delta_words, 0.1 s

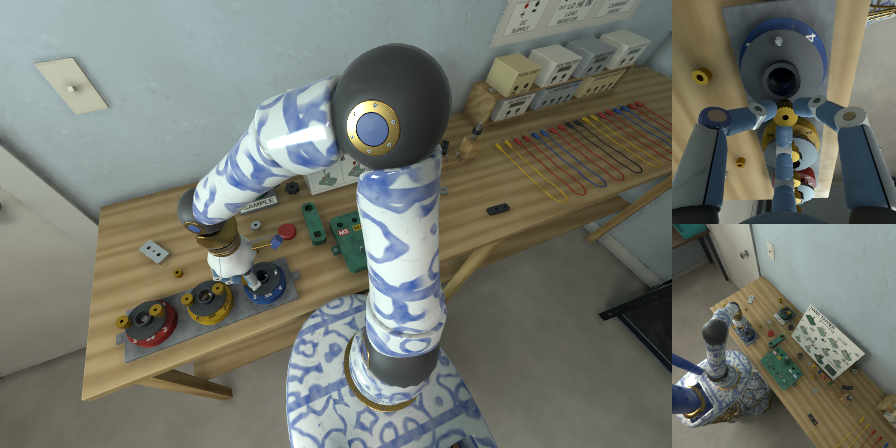R -205 596 270, -1 100 1, -23 1 -97, 19, tips 0 -17 145, 17 9 146, -15 9 144. Base. Head -22 55. Camera 675, 0 82 57, 100 0 0

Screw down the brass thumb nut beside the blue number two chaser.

R right 1 up 1 cw 28 close 15t500511495i482492490m514492492
